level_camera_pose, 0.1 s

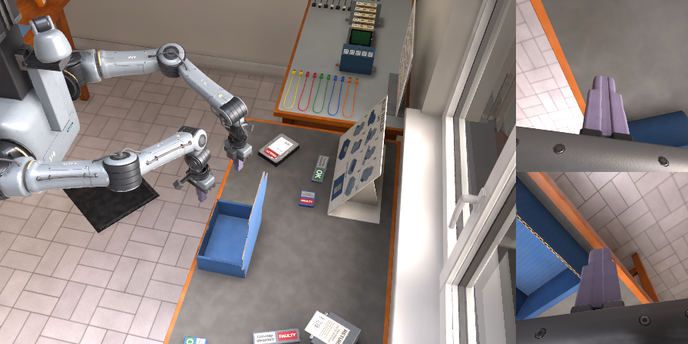R -197 1450 1182, 0 100 0, -77 0 64, 0. L -71 1450 1331, 0 100 0, 77 0 -64, 0. Base. Camera 2310, 0 74 67, 100 0 0
R451862545500600500423500564000 L482862583500600500577500436000 B500500500

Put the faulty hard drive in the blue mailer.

R451862546500600500423500564000 B507514498
